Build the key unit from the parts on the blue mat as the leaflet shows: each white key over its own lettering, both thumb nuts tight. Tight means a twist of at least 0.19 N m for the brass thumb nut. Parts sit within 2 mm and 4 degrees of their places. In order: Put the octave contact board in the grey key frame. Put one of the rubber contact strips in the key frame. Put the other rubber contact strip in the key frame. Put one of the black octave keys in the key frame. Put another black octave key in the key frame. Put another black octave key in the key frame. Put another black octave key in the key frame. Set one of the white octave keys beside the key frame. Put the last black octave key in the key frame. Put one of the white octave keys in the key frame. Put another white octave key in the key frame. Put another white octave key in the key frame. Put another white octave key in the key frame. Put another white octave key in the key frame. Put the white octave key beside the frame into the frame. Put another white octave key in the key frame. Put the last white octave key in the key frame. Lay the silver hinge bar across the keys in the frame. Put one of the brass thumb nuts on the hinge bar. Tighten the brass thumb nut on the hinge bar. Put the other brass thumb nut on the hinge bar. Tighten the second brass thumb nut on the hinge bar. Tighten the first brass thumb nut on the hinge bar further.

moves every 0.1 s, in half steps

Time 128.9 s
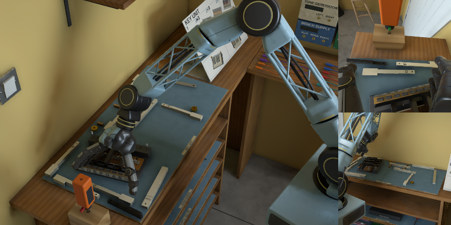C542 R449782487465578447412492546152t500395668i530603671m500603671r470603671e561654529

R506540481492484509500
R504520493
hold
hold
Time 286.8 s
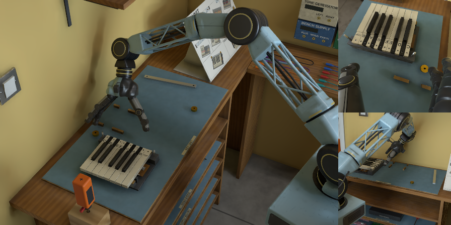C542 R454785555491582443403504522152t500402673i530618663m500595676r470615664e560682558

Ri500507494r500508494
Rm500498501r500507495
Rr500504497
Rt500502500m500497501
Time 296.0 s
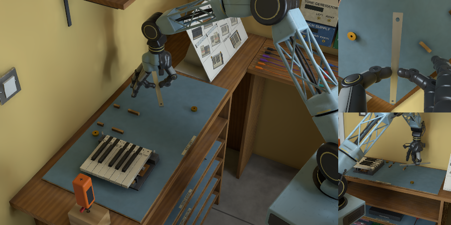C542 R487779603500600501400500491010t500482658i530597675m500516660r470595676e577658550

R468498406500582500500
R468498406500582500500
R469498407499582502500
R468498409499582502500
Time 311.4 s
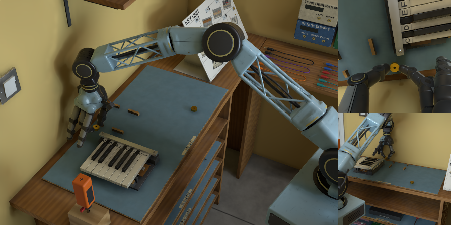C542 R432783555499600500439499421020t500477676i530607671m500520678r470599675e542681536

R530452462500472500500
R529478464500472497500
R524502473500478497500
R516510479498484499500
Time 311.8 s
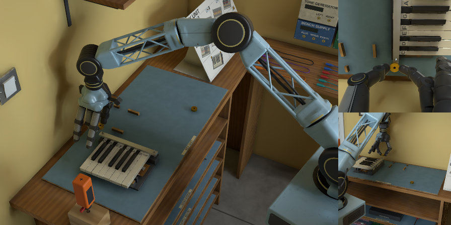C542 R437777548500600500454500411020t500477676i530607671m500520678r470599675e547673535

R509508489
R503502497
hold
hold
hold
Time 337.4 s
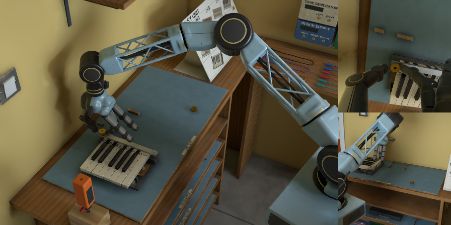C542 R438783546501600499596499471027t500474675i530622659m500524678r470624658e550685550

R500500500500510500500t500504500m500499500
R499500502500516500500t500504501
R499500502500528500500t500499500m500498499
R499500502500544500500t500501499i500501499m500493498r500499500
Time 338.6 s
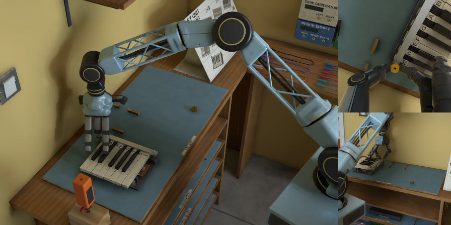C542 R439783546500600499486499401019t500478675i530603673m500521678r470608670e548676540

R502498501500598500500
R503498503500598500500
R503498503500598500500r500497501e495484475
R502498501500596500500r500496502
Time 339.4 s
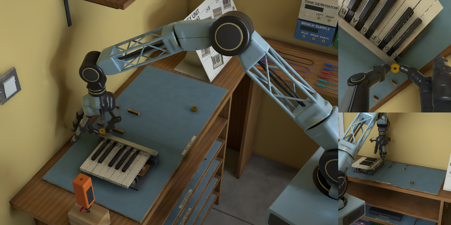C542 R439783546500600500402500479019t500479675i530604673m500521678r470599675e545670529

Rr500497501
Rr500497501
hold
R502496501500496500500t500502499i500502499m500494498
R502496501500490500500t500501500i500501500m500499500r500502499
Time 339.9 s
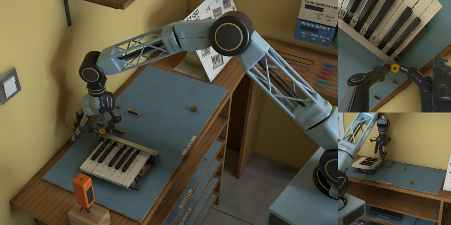C542 R439782546500600500402500479020t500478675i530605673m500522678r470596676e545670529

R500494503500472500500t500499500m500501500
R500490503500442500500
R500490500500418500500t500498500m500500499r500501500
R500494497500406500500m500501500
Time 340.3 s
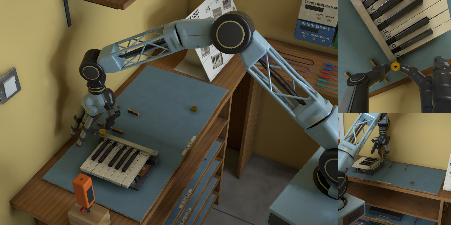C542 R439781547500600500420500440022t500477675i530604673m500523678r470598675e546671532

R498500499500406500500t500495500i500502499m500504500r500502499
R498502499500406500500m500504500e508520533
R498502499500408500500t500495500i500509494r500513493
R500500497500408500500t500496501i500509494m500502500r500516490
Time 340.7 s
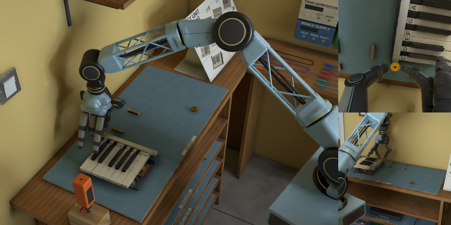C542 R439781547500600500473500404031t500472675i530609670m500527678r470606671e548674538

R500500497500408500500i500514489r500516489
R500502500500408500500r500513490
R500502500500408500500i500509493r500511492
R498502499500408500500i500509493
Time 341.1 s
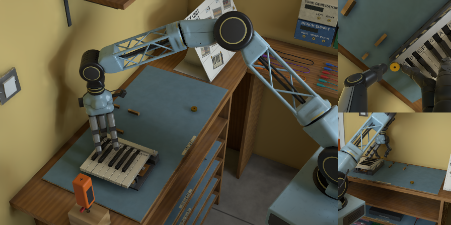C542 R439781546501600499536499407033t500471676i530617664m500527678r470622659e549678543

R498502499500408500500t500499500r500504497e505524528
R500502500500408500500
R501506498500406500500i500503497
R498506499500406500500
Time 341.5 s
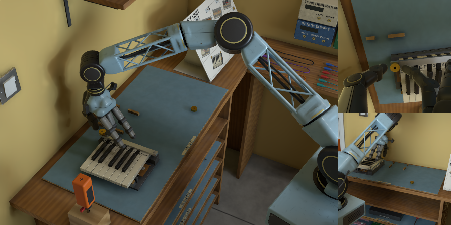C542 R438782546501600500586499448034t500470676i530624658m500527678r470625657e550682548

R498506499500424500500
R500504500500458500500
hold
hold
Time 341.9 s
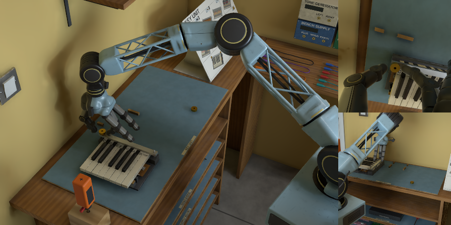C542 R438783546501600500596499473034t500470676i530625657m500527678r470625657e550685550

hold
R502500501500502500500t500501500m500499500
Rt500505500m500496500
R500498500500504500500
R500498500500508500500t500505500m500496500
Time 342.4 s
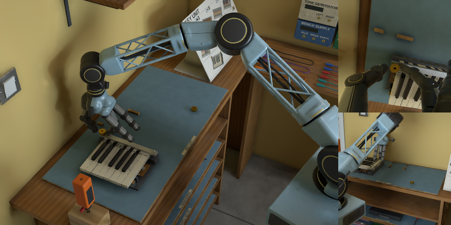C542 R439783546501600500596499472028t500473676i530625657m500525678r470625657e550684550

R500498500500512500500t500505500m500496500
R502500501500516500500t500505500m500496500
R499500502500528500500t500501500m500499500e500498497
R499500502500544500500t500501499i500499501m500496498r500499501
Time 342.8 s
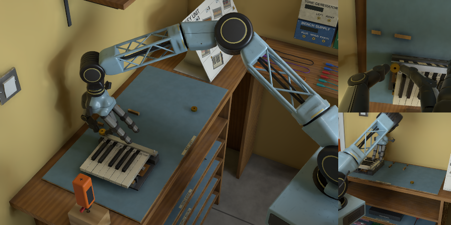C542 R438783546501600500592499460022t500477676i530625657m500522678r470625657e550684549

R500500503500566500500t500504498i500493506m500491497r500496504
R502498501500582500500t500506498m500488496r500491507
R500498500500592500500i500492506r500491507
R500498500502596501500t500506498i500492506r500492506e497480479
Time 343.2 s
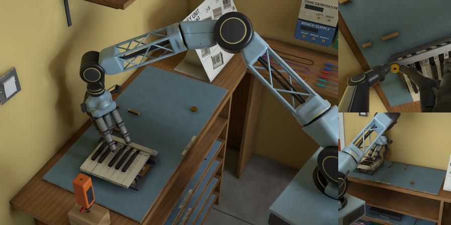C542 R439783546501600500559499419020t500478675i530618663m500521678r470617664e549680546

R500498503502598501500i500492506r500492506
R500498503500598500500i500492505m500489496r500492505
R500498503499598502500i500492505r500492505
R502498501499598502500i500492505r500492505
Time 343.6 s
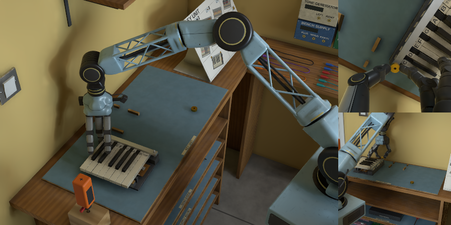C542 R439783547500600500495500400019t500479675i530608669m500522678r470607670e548676541

R502498501500596500500i500492505r500492505
R500498503500596500500i500492505m500488496r500493504
R502498501500598500500
R502498501500598500500
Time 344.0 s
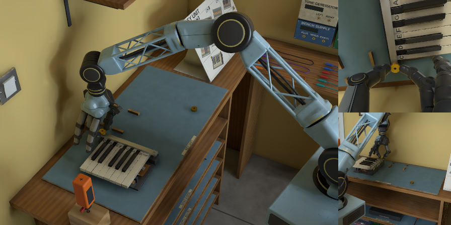C542 R439783546500600500440500420019t500479675i530600674m500521678r470600674e547672535

R502498501500598500500
R502498501500594500500
R502498501500564500500r500498500
R500498503
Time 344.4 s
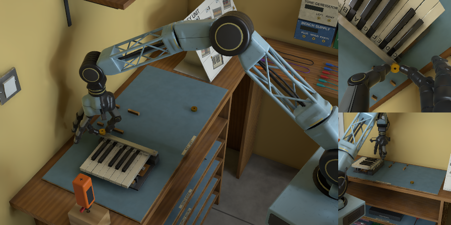C542 R439783546500600500403500477019t500479675i530598676m500521678r470598675e545670528

R500498503500504500500r500498501
Rr500498501
hold
R502498504500496500500t500503499m500494498r500499500
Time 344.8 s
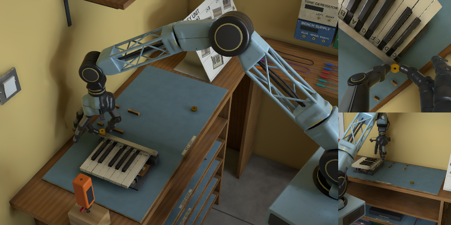C542 R439782546500600500402500479019t500479675i530598676m500521678r470595676e545670528

R502496504500490500500t500501500m500499500r500501499e505502512
R502494504500472500500t500499500m500501500r500502499
R500492503500442500500
R497492500500418500500t500498500m500500499
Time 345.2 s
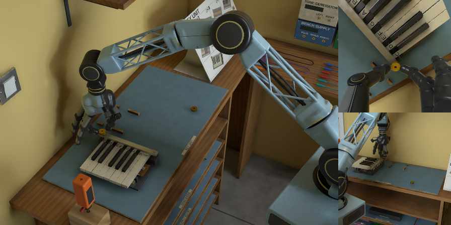C542 R439781547500600500411500454022t500478675i530598676m500523678r470597675e546670531

R498496499500408500500t500498500m500500499
R500500500500406500500t500495500i500502499m500504500r500502499
R500502497500406500500t500494500i500514492m500505500r500514492
R498500499500408500500t500494501i500515491r500520488
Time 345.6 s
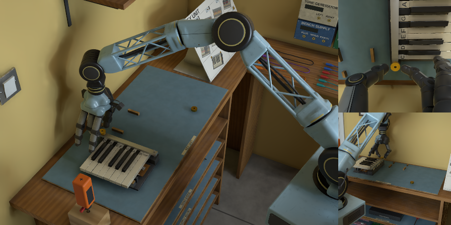C542 R439781547500600500458500409030t500473675i530606672m500527678r470604671e547673536

R500500497500408500500i500514491r500519488
R500500500500408500500i500510493r500514490e508522531
R500502497500408500500i500509493r500509493
R500500500500408500500i500506495
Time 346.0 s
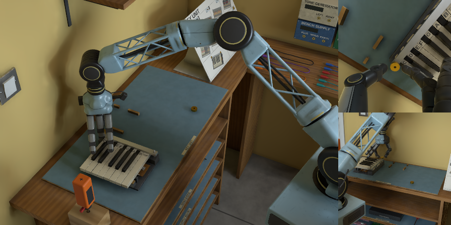C542 R439781546500600500521500402034t500470676i530618663m500528678r470622659e549677542

R500500497501408498500i500505496r500503497
R498502499500408500500i500505496
R498504499500408500500i500505496
R500506500500408500500e505526528
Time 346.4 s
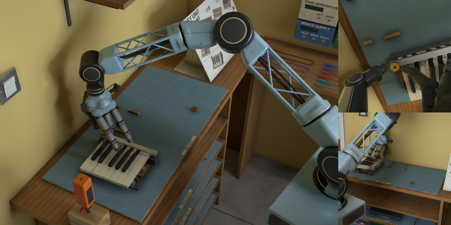C542 R438782546501600500576499435034t500470676i530623658m500528678r470624657e549681546

R500506500500406500500
R501506498500424500500
R500504500500458500500
hold
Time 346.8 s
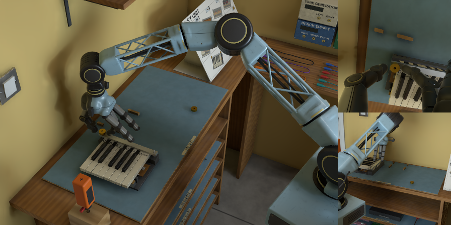C542 R438783546501600500596499473034t500470676i530625657m500528678r470624657e550685550

hold
hold
Rt500503500m500498501
R500500500500502500500t500505500m500495501
R500500500500504500500
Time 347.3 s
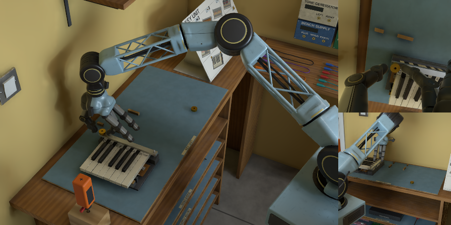C542 R438783546501600500596499472030t500472676i530625657m500526678r470624657e550685550

R500498500500508500500t500505500m500494500
R500498500500510500500t500505500m500494500
R500498500500516500500t500501500i500499500m500496499r500500501
R500500500500528500500t500503499i500496503m500492497r500496504
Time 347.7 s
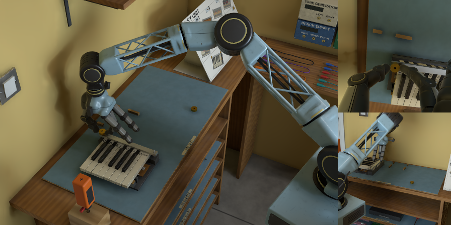C542 R438783546501600500594499465022t500477676i530624657m500522679r470624657e550684550

R499500502500544500500t500505498i500493506m500488495r500493506
R500498503500566500500i500492506r500493506
R500498503500582500500t500507498i500492506m500487496r500492506
R500498503500592500500i500492506r500492506e497480479
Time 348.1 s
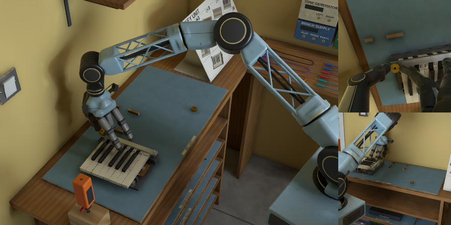C542 R439783546501600500577499436020t500478675i530617663m500521678r470618663e549682547

R500498503502596501500i500492505r500492506
R502498501502598501500i500492505r500492505
R502498501500598500500t500505498i500492505r500492505e498480477
R502498504499598502500i500492505r500492505
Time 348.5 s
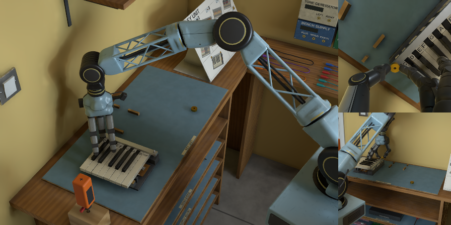C542 R439783546500600500512500401019t500478675i530606670m500521678r470607670e548677542

R502498504499598502500t500506498i500492505r500492504
R502498501500598500500i500491504m500487495
R502498501500598500500
R502498501500598500500i500496502r500495502
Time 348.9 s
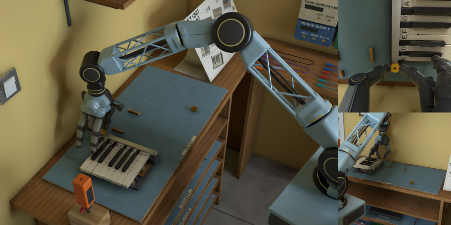C542 R439783546500600500447500415019t500479675i530596675m500521678r470599674e547673536

R503498503500598500500
R502498501500598500500e494488473
R502498501500592500500
R502498501500562500500
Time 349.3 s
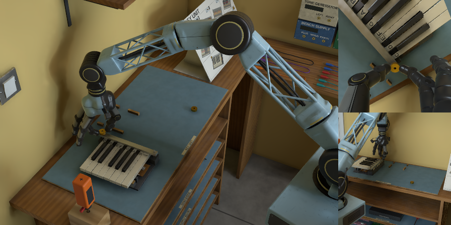C542 R439783546500600500405500467019t500479675i530595676m500521678r470595676e546671530

R502498501500528500500
hold
hold
R502496501500492500500t500505498m500490496
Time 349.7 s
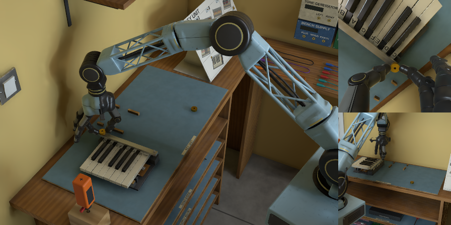C542 R439783546500600500402500480019t500479675i530595676m500521678r470595676e545670529

R502496501500482500500t500502500m500496499
R502492501500454500500t500499500m500501500
R500488500500426500500
R500490500500408500500t500499500
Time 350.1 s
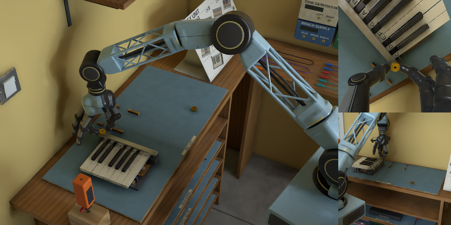C542 R439781547500600500412500453022t500478676i530595676m500523679r470595676e546671532

R500498500500406500500t500498500m500500499
R498502499500406500500t500497500m500502500
R498502499500408500500t500493500i500508496m500506500r500508496
R498500499500408500500i500517491r500517491
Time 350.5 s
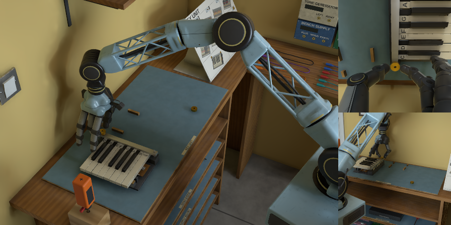C542 R439781547500600499459499409026t500475676i530596676m500525678r470596675e548674537

R500500497500408500500t500495500i500520488r500517491
R500502497500406500500i500519487m500501500r500516489e505522531
R498502499501406498500r500514489
R500500500501408498500i500509493r500511491
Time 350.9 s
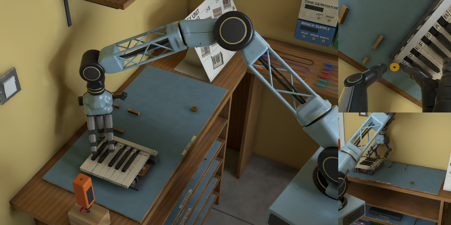C542 R439781546501600500523500403035t500470676i530619662m500528678r470617663e549678543

R498502499500408500500i500505495
R500502497500408500500r500503497
R501506498500408500500i500502498r500502499
R498506499500408500500e505528528
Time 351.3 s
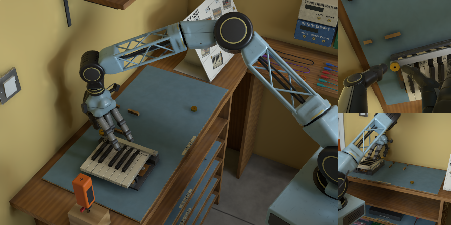C542 R439782546501600500577499436035t500470676i530624657m500528678r470624657e550681547

R500506500500414500500
R500504500500444500500
R500502500500476500500
hold
